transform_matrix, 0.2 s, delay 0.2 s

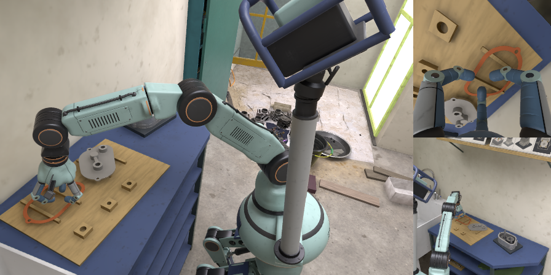R 555 305 928, 10 0 -99, 99 -10 10, 29, tips 0 -23 133, 19 11 132, -20 11 132. Base. Camera 86 788 1607, 12 -80 -59, -97 -23 11
matrix: 0.098 0.990 0.101 0.555 0.995 -0.099 0.003 0.305 0.013 0.100 -0.995 0.928; gripper: 0.029; thumb: 0.000 -0.023 0.133; index: 0.019 0.011 0.132; middle: -0.020 0.011 0.132
base: 0.000 0.000 0.000

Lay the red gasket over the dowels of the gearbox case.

matrix: 0.098 0.992 0.085 0.556 0.995 -0.098 -0.007 0.307 0.002 0.085 -0.996 0.919; gripper: 0.030; thumb: 0.000 -0.022 0.132; index: 0.020 0.011 0.132
